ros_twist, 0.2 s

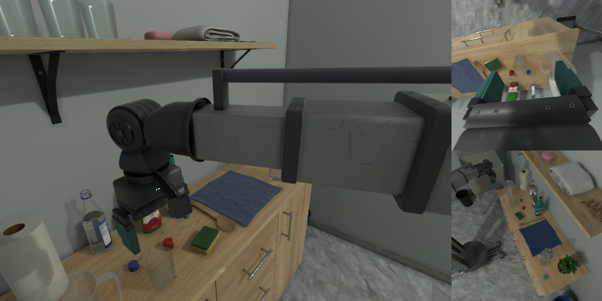R 593 196 335, 0 0 -100, 0 100 0, 94. Base. Camera 290 360 608, 59 -70 -39, -77 -63 -4

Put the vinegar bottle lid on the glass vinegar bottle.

twist: {linear: {x: 0.009, y: 0.000, z: -0.006}, angular: {x: 0.00, y: 0.02, z: 0.00}}
gripper: {position: 0.094}
cmd_vel: {linear: {x: 0.237, y: 0.000}, angular: {z: 0.00}}
